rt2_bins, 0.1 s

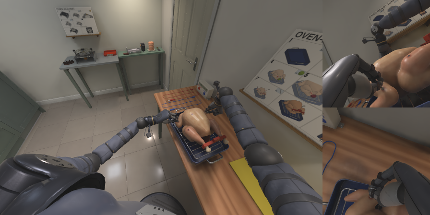R 714 -93 978, 1 53 -85, 47 -75 -46, 0, tips 19 43 123, 24 52 125, 7 52 125, -10 43 56, -22 42 51. L 555 89 979, 42 -71 -56, -39 42 -82, 0, tips 14 -45 123, 23 -53 125, 6 -53 126, -10 -43 56, -22 -42 50. Base. Camera 125 28 1533, 65 25 -71, 35 -94 0

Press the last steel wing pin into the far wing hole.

0 128 128 128 128 128 129 255 128 129 128 128 128 128 128 128 128 128 128 128 128 128 128 128 128 128 128 128 128 255 128 128 128 128 128 128 128 128 128 128 128 128 128 128 128 128 128 128
